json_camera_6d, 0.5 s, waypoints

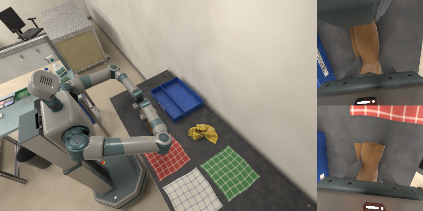R -58 162 1357, 13 63 77, -85 47 -23, 64. L -125 80 1437, 13 63 77, -85 47 -24, 63. Base. Camera 1150, -13 -63 -77
{"right": {"position": [-0.058, 0.162, 1.357], "rotation": [0.503, 0.625, -0.597, -0.854, 0.465, -0.232], "gripper": 0.064}, "left": {"position": [-0.125, 0.080, 1.437], "rotation": [0.505, 0.622, -0.598, -0.853, 0.465, -0.236], "gripper": 0.063}, "base": [0.000, 0.000, 0.000]}

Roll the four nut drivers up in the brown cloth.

{"right": {"position": [-0.058, 0.162, 1.358], "rotation": [0.503, 0.625, -0.597, -0.854, 0.465, -0.233], "gripper": 0.058}, "left": {"position": [-0.125, 0.080, 1.437], "rotation": [0.504, 0.623, -0.598, -0.853, 0.465, -0.235], "gripper": 0.057}, "base": [0.000, 0.000, 0.000]}
